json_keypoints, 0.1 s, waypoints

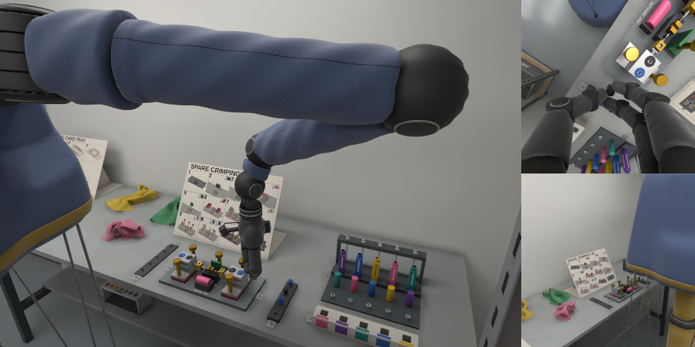R 410 -425 932, 1 1 -100, 83 55 1, 0, tips 0 -13 175, 15 15 179, -15 2 174. Base. Camera -277 -783 1543, 83 40 -38, 42 -91 -3
{"arm": {"points": [408.7, -425.5, 1051.7, 401.8, -430.3, 931.6, 418.5, -419.2, 931.9], "thumb": [0.0, -12.6, 175.2], "index": [15.2, 15.2, 178.6], "middle": [-15.2, 1.5, 174.0]}, "base": [0.0, 0.0, 0.000]}

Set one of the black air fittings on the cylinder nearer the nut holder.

{"arm": {"points": [427.7, -336.0, 1082.3, 423.1, -344.5, 962.3, 433.7, -327.5, 962.3], "thumb": [0.0, -2.4, 171.0], "index": [15.2, -0.1, 172.4], "middle": [-15.2, -0.2, 173.3]}, "base": [0.0, 0.0, -0.001]}
